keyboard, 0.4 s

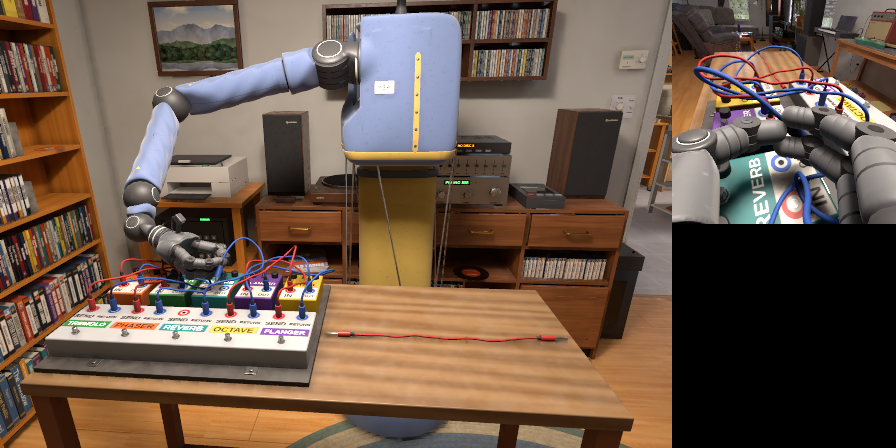R -287 419 906, 89 26 -38, -39 0 -92, 0, tips 0 -9 159, 15 7 161, -15 1 158. Base. Camera 537, 0 33 95, 100 1 0

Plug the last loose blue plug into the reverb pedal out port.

> d1 i2 q1 l1
